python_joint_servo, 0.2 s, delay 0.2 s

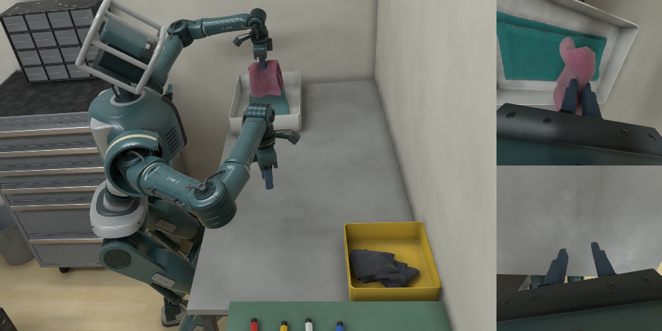R joints 102 57 -86 119 -77 99 -119, 381 -222 958, -1 -1 -100, 5 -100 1, 40. L joints 123 62 -114 87 -91 100 8, 483 452 998, 5 27 -96, 21 94 28, 10. Torso joints 301. Base. Camera 280 -1268 1769, 4 81 -58, 98 -14 -12
right.servo_j([1.780, 0.989, -1.505, 2.077, -1.349, 1.734, -2.078])
right.gripper.move(0.040)
left.servo_j([2.146, 1.077, -1.981, 1.517, -1.592, 1.744, 0.141])
left.gripper.move(0.010)
torso.move(0.301)
base.move(0.000, 0.000, 0.000)

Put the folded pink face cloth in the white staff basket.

right.servo_j([1.778, 0.989, -1.506, 2.078, -1.351, 1.732, -2.078])
left.servo_j([2.095, 1.097, -2.019, 1.264, -1.644, 1.641, -0.123])
left.gripper.move(0.005)
